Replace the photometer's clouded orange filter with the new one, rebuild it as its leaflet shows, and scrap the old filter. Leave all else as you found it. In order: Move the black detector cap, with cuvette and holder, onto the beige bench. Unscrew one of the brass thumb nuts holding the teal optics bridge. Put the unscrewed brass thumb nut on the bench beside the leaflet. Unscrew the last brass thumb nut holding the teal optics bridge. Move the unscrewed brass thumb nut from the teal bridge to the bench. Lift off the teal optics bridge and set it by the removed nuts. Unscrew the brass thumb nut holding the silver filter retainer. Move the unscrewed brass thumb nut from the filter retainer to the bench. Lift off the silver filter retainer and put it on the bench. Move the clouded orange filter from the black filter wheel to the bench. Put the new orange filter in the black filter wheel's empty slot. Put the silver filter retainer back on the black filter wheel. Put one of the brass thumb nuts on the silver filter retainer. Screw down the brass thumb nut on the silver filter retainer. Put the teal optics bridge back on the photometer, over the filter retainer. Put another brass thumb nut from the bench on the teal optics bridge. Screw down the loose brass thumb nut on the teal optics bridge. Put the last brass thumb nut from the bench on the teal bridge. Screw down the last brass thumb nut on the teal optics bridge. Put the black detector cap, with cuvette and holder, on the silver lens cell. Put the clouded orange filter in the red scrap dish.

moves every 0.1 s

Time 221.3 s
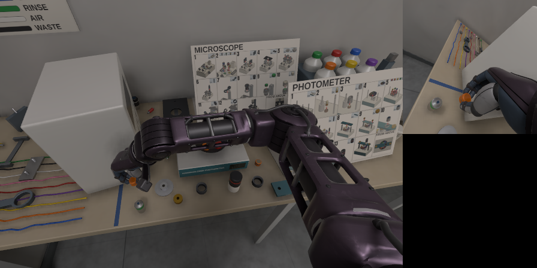C548 R456609316499600500402499522013t512526605i520552605m505551605r492536547l482535542e545570323 E488548

R521492508
R521493508
R521493508
R521493508e522489497
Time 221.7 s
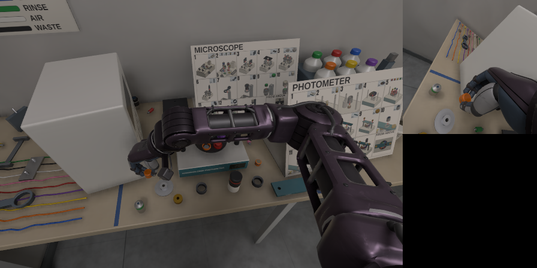C548 R465607320499600500402499522013t512526605i520552605m505551605r492536547l482535542e555567321 E488548

R521493508
R520494509499501499500
R520494510
R521494510
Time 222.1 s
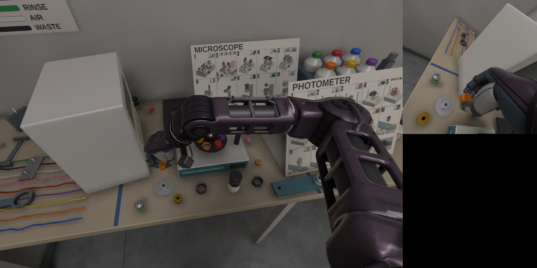C548 R475603324500600500403500522013t512526605i520552605m505551605r492536547l482535542e564564319 E488548

R521494509
R520494510
R520494511
R521494511500501500500
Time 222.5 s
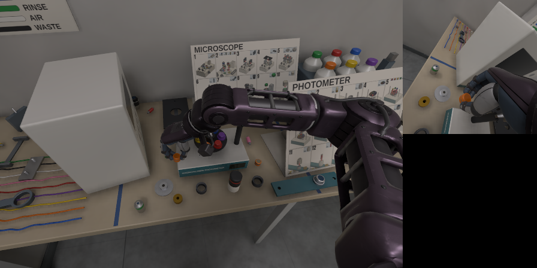C548 R484601329500600500403500522013t512526605i520552605m505551605r492536547l482535542e573562316 E488548

R520495511
R520496511
R519496512
R519496512
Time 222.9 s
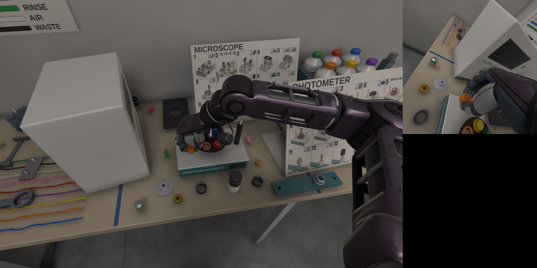C548 R493599334499600500403500523013t512526605i520552605m505551605r492536547l482535542e580560312 E488548

R519497513
R519499514
R517500516
R514503517
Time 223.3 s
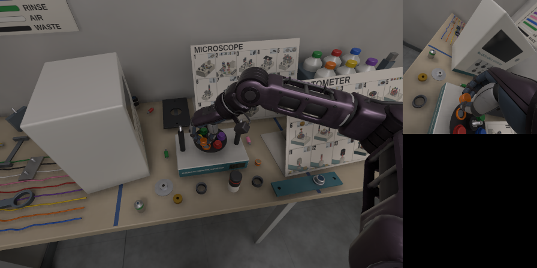C548 R502598341499600499403500523013t512526605i520552605m505551605r492536547l482535542e584560309 E488548

R510507517
R503510514
R498512509e497502502
R497508504
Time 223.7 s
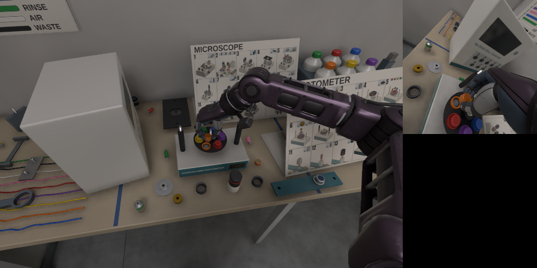C548 R504603347500600499403500523013t512526605i520552605m505551605r492536547l482535542e583561309 E488548

hold
R499500499
R499500499501500500500
hold
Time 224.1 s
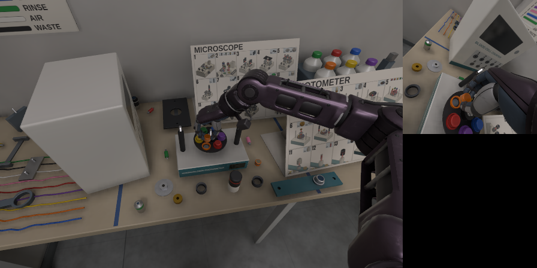C548 R504603347500600500403500523013t512526605i520552605m505551605r492536547l482535542e583561309 E488548

hold
Ri500496499m500493497
hold
R499499499
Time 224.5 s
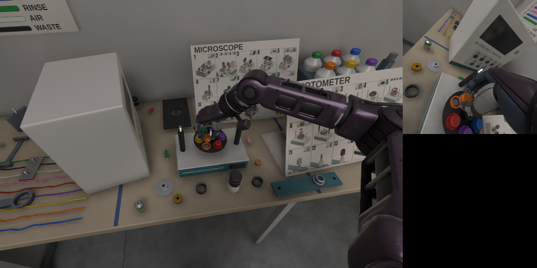C548 R504604347500600500403500523013t512526605i520552605m506551605r492536547l482535542e583561309 E488548

hold
hold
R497505499
R496512499500501499500
R498513499
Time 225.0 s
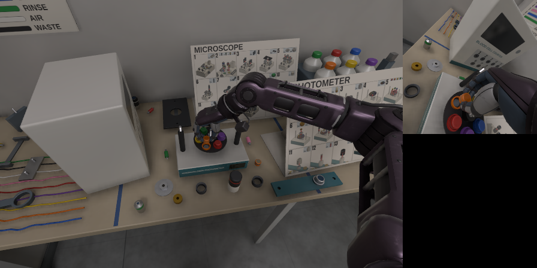C548 R503606347500600500403500524013t512526605i520552605m506551605r492536547l482535542e582562310 E488548

R499511499
hold
R499501499
hold
hold
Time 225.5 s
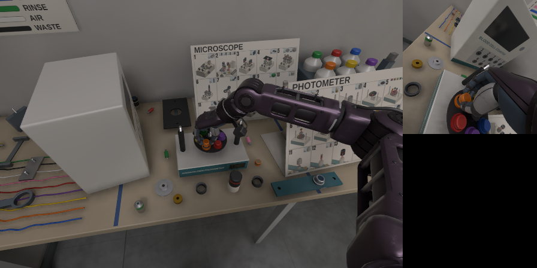C548 R503609347500600500403500524013t512526605i520552605m506551605r492536547l482535542e582564310 E488548

R499500499t502512496m499493497
R499502499
R499503499
R499504499
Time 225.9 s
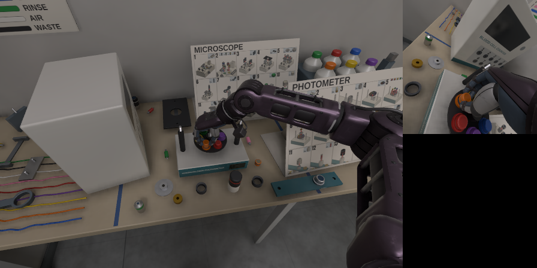C548 R503610347500600500403500524013t513526604i520552605m505551605r492536547l482535542e582564310 E488548

R499505499
R500506499
R500505499
hold
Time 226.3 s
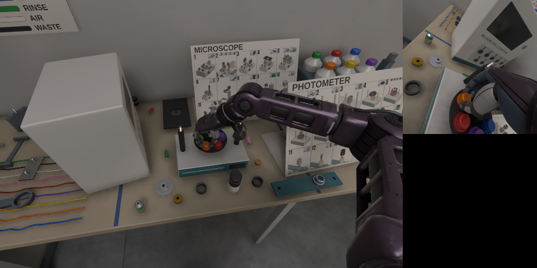C548 R503612348500600500403500524013t513526604i520552605m505551605r492536547l482535542e582565310 E488548

R499499499
hold
Rt500511497
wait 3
Rt500507498i499497499m500496498
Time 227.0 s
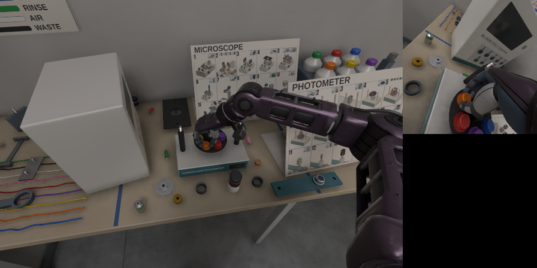C548 R503612347500600500403500524013t513526604i520552605m505551605r492536547l482535542e582565309 E488548

Rt500501500i500499500m500499500
Rt500498500i500502500m500502500
Rt500497500i500504500m500504500
Rt500496500i500506500m500507500r500499501l500500501
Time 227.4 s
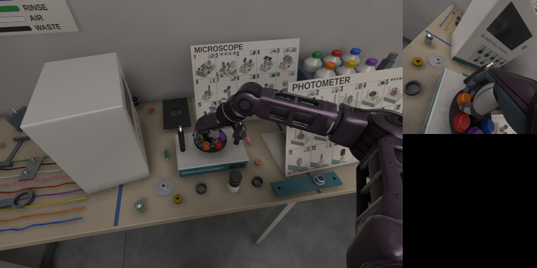C548 R503612347500600500403500524017t513523605i520553605m505552605r492536547l482535542e582565309 E488548

Rm500507500r500499504l500499503
Rm500504500r500499503l500499505
Rr500498503l500499504
Rr500498503l500500501
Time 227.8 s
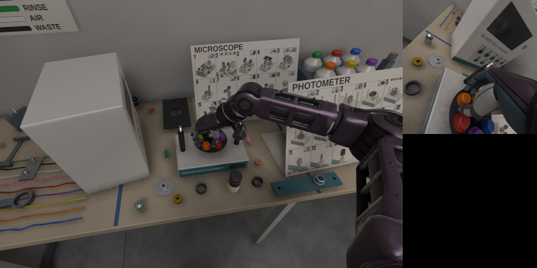C548 R503612347500600500403500524026t513520605i520558605m505559605r492534551l482533547e582565309 E488548

Rl500500501
R500495499r500500502l500500501
R500482499r500501503l501499503
R498472498
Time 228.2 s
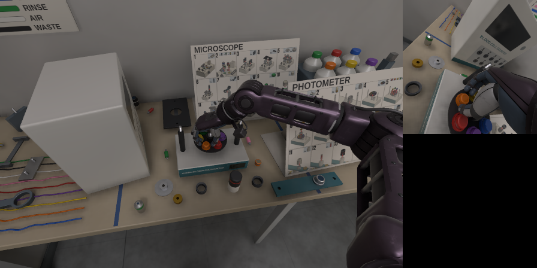C548 R503610347500600500403500524026t513520605i520558605m505559605r492533554l482533548e582564309 E488548

R493471495
R485481490500501500500
R473496482500503500500
R464510476500504500500
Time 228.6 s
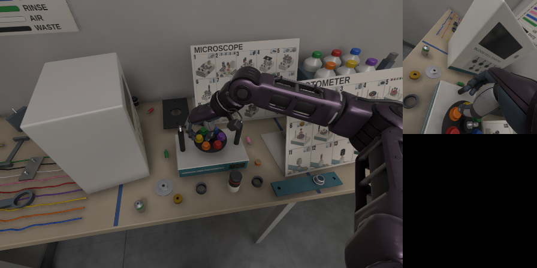C548 R497601343500600500403500526026t513520605i520558605m505559605r492534556l482533550e580561312 E488548

R460519473500505501500
R460526471500505501500
R462529473500505500500
R464531475500505500500e470521508
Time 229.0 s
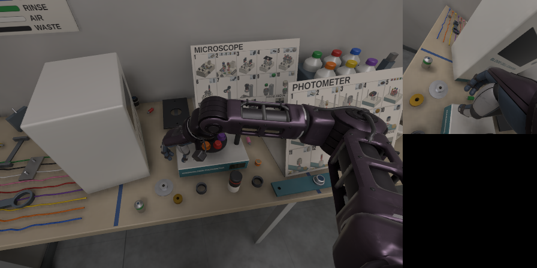C548 R480611332500600500406500533026t513520605i520558605m505559605r492534556l482533550e568568317 E488548

R470530479500504500500
R478527484
R486522490500501501500
R493515494
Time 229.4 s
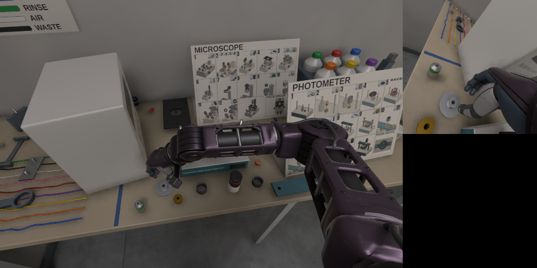C548 R471622326500600499407500536026t513520605i520558605m505559605r492534556l482533550e559577318 E488548

R497507497
hold
R499500499
hold
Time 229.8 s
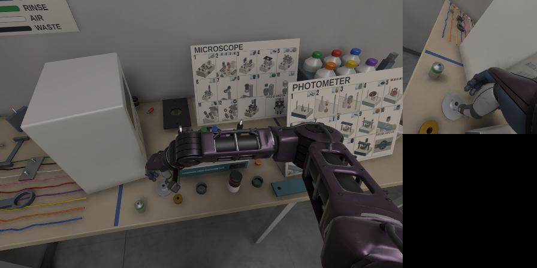C548 R470625325499600499407500537026t513520605i520558605m505559605r492534556l482533550e559578317 E488548

R500503499t500496499i499504500m500503500
R500510500501500499500
R499517500t500497500i500503500
R499519499
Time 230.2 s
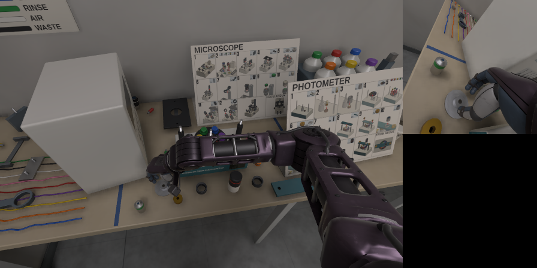C548 R470630325500600500407500537033t513516604i520562605m505562605r492534556l482533550e558580316 E488548

R499517499
R500513500
R500509500
R499504499
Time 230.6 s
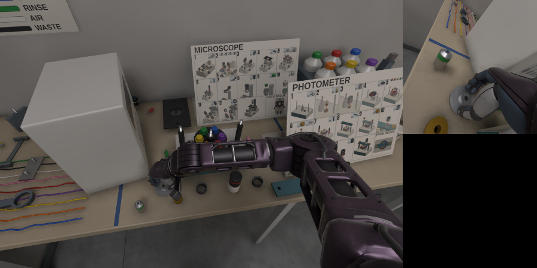C548 R470635325500600500407500537034t513516604i520562605m505562605r492534556l482533550e558584315 E488548

hold
hold
R500500499t500504500i500497500m500497500
Rt500506500i500495500m500496500
Rm500496500
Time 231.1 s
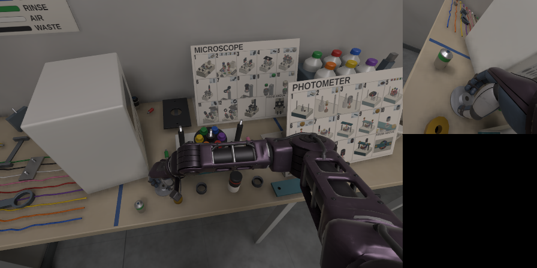C548 R470635325500600500407500537028t513519605i520560605m505560605r492534556l482533550e558584315 E488548

Rt500505500i500495500m500496500
Rt500504500i500495500m500496500
Rt500504500i500495500m500496500
Rt500502500i500495500m500496500
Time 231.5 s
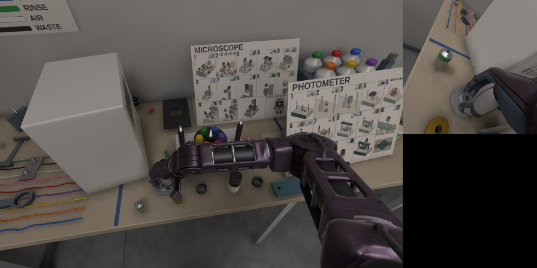C548 R470635325500600500407500537020t513523605i520555605m505555605r492534556l482533550e558584315 E488548

Rt500502499i499499500m500499500
Rt500508498i499497499m500498499r500500499l500500499
Rt501514496i499495498m500496498r500500497l500500498
Rt501516495i499493497m500494497
Ri499492498m500493498r500500497l501500498
Rl501500498
Rr500500498
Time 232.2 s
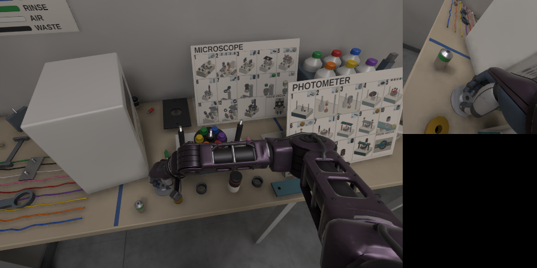C548 R470635325500600500407500537017t513525604i520553605m505554605r492534552l483533547e558584315 E488548

Rr500500498l500500498
hold
Rr500500498l500500498
hold
R499501500
Rm500493497r499501498l500501499
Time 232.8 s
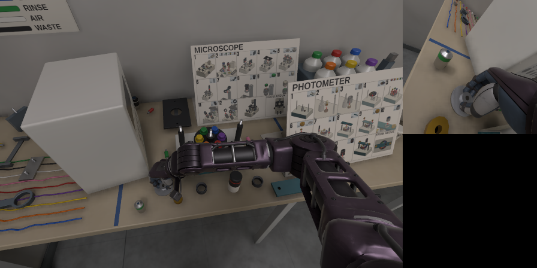C548 R470635325500600500407500537017t513525604i520553606m505554605r492534549l483533544e558584315 E488548

hold
hold
R500486500500501500500
R501471500500502500500
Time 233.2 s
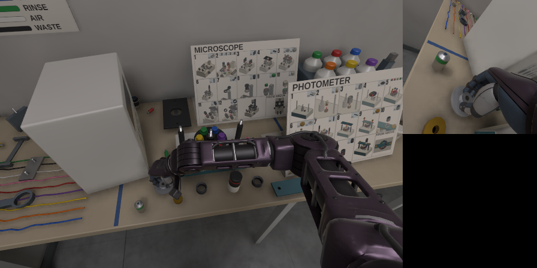C548 R470632325500600500407500538017t513524604i520553606m506554605r491534548l482534544e558583315 E488548

R504458503500503500500e505475509
R508451507500505499500
R514450512500506499500
R520452516500506500500
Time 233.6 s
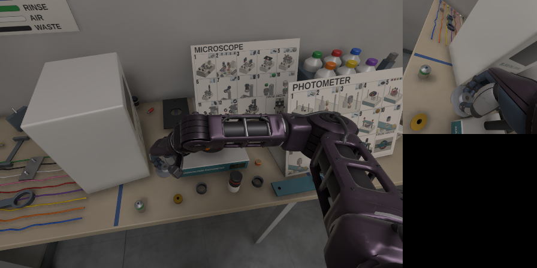C548 R475612329500600500411500545017t513524604i520553606m506554605r491534548l482534544e562572318 E488548

R525457520500507500500
R529462524500507500500
R533468528500507500500
R536474530500507499500t502515496r500501499l500501499
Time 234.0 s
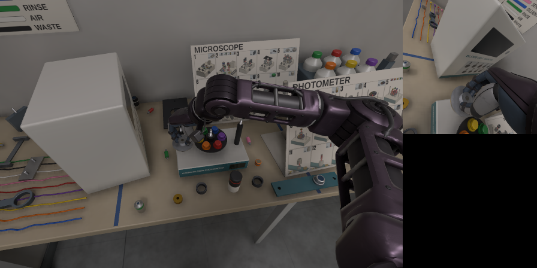C548 R488596341500600500416500554016t513524604i520553606m506554605r491534548l482534543e572562316 E488548

R537482531500506499500
R537489531500506500500
R534499528500504500500e519495488
R527509522500502500500
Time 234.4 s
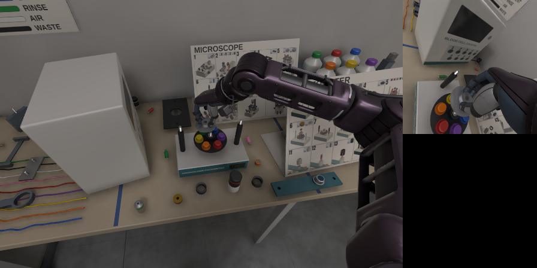C548 R504593353500600500420500560017t513524604i520553606m506554605r491535547l482535543e581558311 E488548

R516515513
R506517505
R501511500
hold
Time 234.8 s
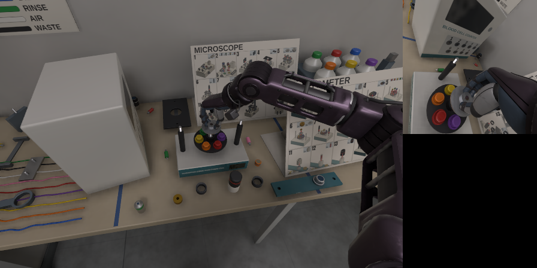C548 R507599356500600500420500560017t513524604i520553606m506554605r491535547l482535543e583560309 E488548

R499500499
hold
hold
R498501499
R498502499
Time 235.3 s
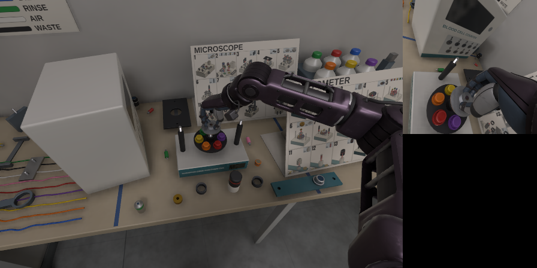C548 R507599356500600500420500560017t513524604i520553606m506554605r491535547l482535543e583561309 E488548

R498503499
R499504499
R499505499
R499505499
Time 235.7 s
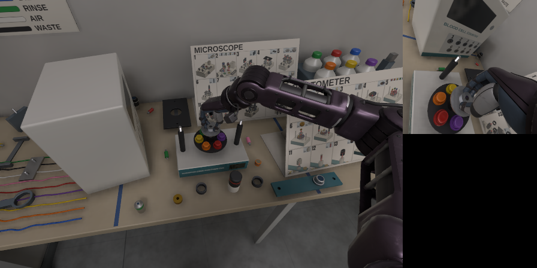C548 R506602356500600500420500560017t513524604i520553606m506554605r491535547l482535543e583562309 E488548

R499505499
R499505499
R499506500
R499505499
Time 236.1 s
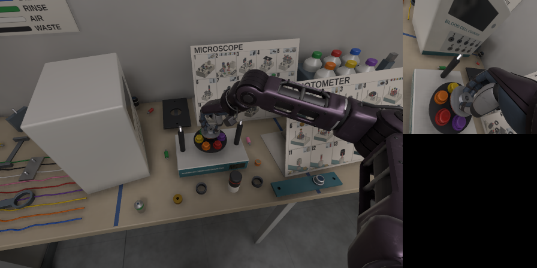C548 R506604356500600500420500560017t514524605i520553606m506553605r491535547l482535543e583563309 E488548

R499505499
R499505499
R499505500
R499505500
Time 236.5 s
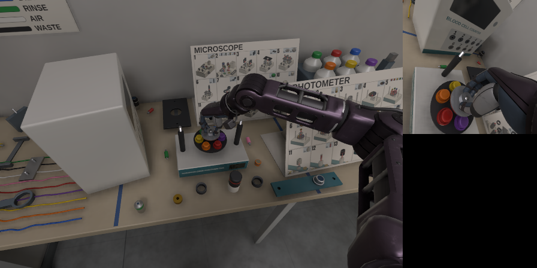C548 R506606356500600500420500560017t514524605i520553606m506553605r491535547l482535543e583564309 E488548

R499505499
R499505499
R499505499
R499504499
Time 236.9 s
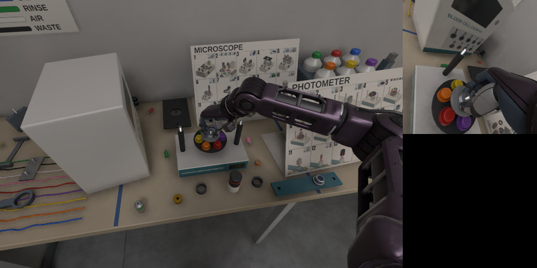C548 R506608356500600500420500560017t514524605i520553606m506553605r491535547l482535543e583565309 E488548

R499499499
hold
hold
hold
hold
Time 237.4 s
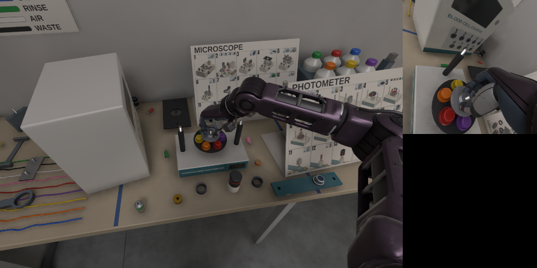C548 R506608356500600500420500560017t514524605i520553606m506553605r491535547l482535543e583565309 E488548

hold
Rt501512497i499494498m499495498r500501500
Rt500505499i500498499m500498499
Rt500499500i500501500m500501500r500499500
Rt500497500i500503500m501503500r500499500
Rt500495500i500505500m500505500
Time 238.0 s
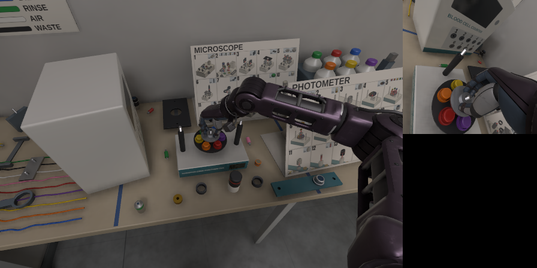C548 R506608356500600500420500560020t513522605i521554606m505555605r492535547l482535543e583565309 E488548

Rt500491500i500511500m500510500r500499502l500498502
Rt500493500i499508500m500507500r500499505l500499504
Rt499496500r500499504
Rl501500502
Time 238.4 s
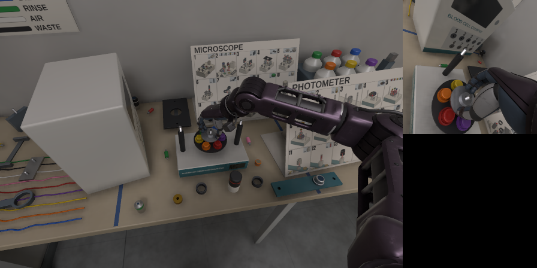C548 R506608356500600500420500560037t513514605i520564606m506563605r492534550l482533545e583565309 E488548

Rr500500502l500500501
Rt500501500l500500501
Rr500500502l500500501
R500498499r500500502l500500501
R500487499l500500501
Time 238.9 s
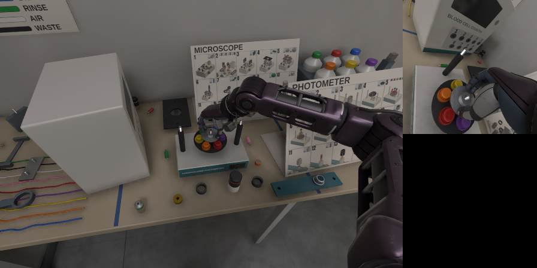C548 R507608356500600500420500560037t513515605i520564605m506564605r492533554l482533548e583565309 E488548

R499475499r500500502l500500501
R496474494500497500500l501500501
R491479487500492500500l501500501
R485491476500484499500
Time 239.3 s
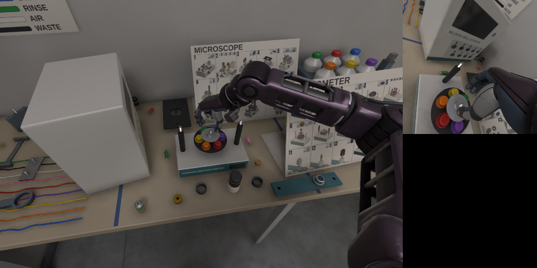C548 R504598352500600500415500553037t513515605i520564605m506564605r492533556l482533549e583561310 E488548

R479503466500476500500l500500501
R476512460500470500500
R476517461500468500500
R477521463500467500500
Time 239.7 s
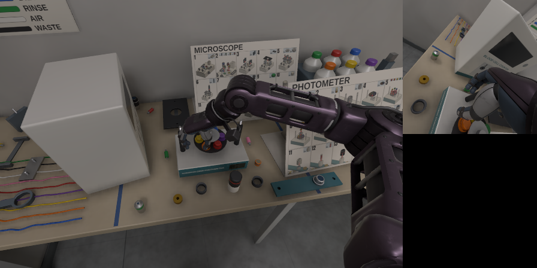C548 R494603336500600501401500511037t513515605i520564605m506564605r492533556l482533550e580564311 E488548

R477523464500466500500
R478526464499467500500e478514509
R478529464499469500500e477516508
R481529468500475500500e478517506
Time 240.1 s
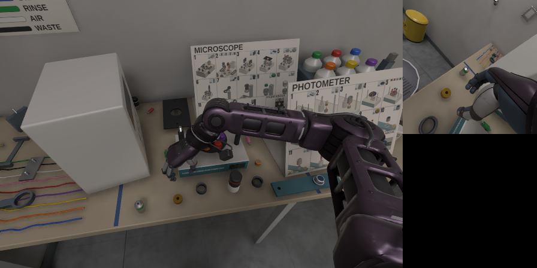C548 R485615321500600500407500464037t513515605i520564605m506564605r492533556l482533550e571571315 E488548

R484527474500483500500
R489522483500491500500
R494518490
R497510495
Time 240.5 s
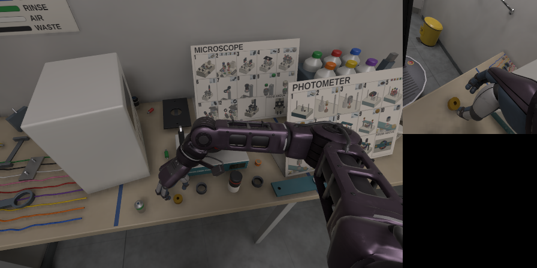C548 R482624315500600500412500453037t513515605i520564605m506564605r492533556l482533550e565577315 E488548

R499503498
hold
hold
R500508499
R501517499500499500500
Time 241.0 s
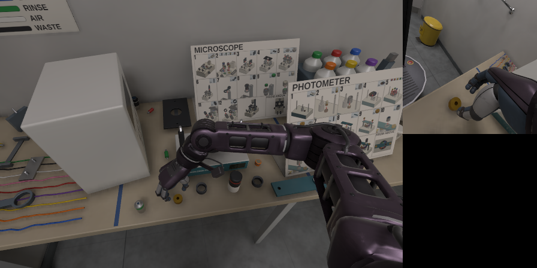C548 R481626314500600500412500453037t513515605i520564605m506564605r492533556l482533550e565578315 E488548

R501521499
R500520500
R499516500
R499511499
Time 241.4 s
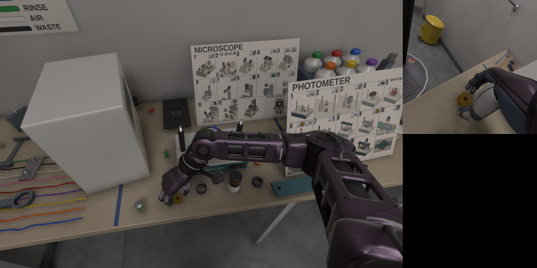C548 R482634314500600500412500452037t513515605i520564605m506564605r492533556l482533550e565582313 E488548

R500506498
hold
hold
hold
Rt500506500i500495500m500496501
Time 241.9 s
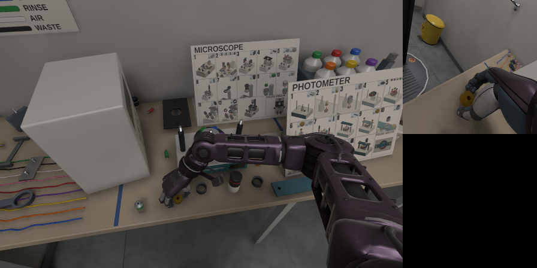C548 R482636314500600500412500452037t513515605i520564605m506564605r492533556l482533550e565583313 E488548

hold
Rt500506500i500495500m500495500
R499500500t500506500i500495500m500494500
Rt500505500i500495500m500494500
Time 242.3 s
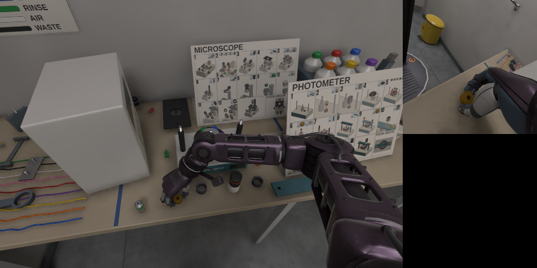C548 R482636314500600500412500452024t513521605i520558606m506558606r492533556l482533550e565583313 E488548

Rt500500499i500494500m500499500
Rt500505498i500498499m499497498
Rt501512497i500497499m499495498r500500498l500500499
Rt501516496i499496498m500494498l500500498
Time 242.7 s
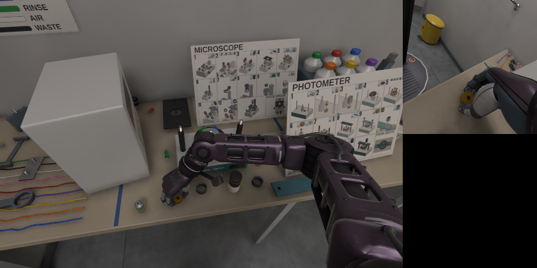C548 R482636314500600500412500452022t513522604i520556605m505557605r492533555l482533550e565583313 E488548

Rt501512497m500495498r500500497l501500498
Rm500494498l501500498
R500492500500501500500i499494499r500500498l501500498
R501479502500503500500r500500498l500500498
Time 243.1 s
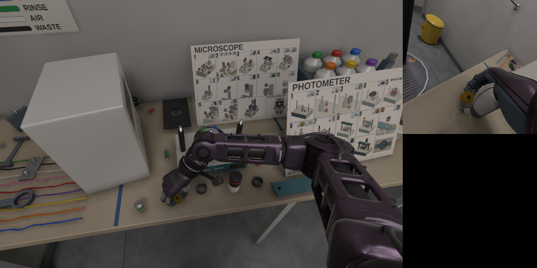C548 R482635314500600500412500453021t513523604i520556605m505557605r492533552l483533547e565582313 E488548

R505468509500508500500t500512497r500500498l500500498
R511461519500514500500r500500498l500500498
R517460527500519500500r500500498e522474499
R520463532500523500500t501513497i499494498m500493498r500501498l500501498
